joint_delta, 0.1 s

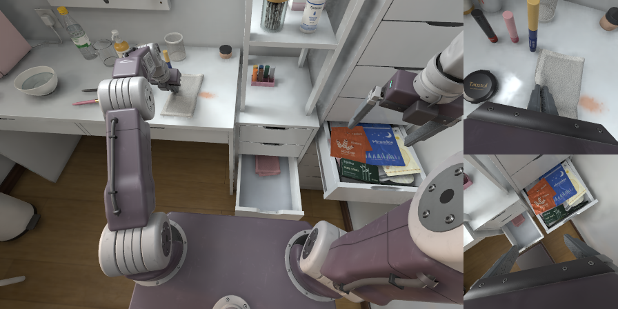R joints 26 -8 99 1 79 -6, 324 -310 1004, 17 -6 -98, -34 -94 0, 110. L joints 12 59 53 9 40 -18, 684 296 774, 48 0 -87, 0 -100 -1, 6. Torso joints 478. Camera 10 5 1375, 52 4 -85, 7 -100 0

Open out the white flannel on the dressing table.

R501500500500500499500 L496488495494516510499
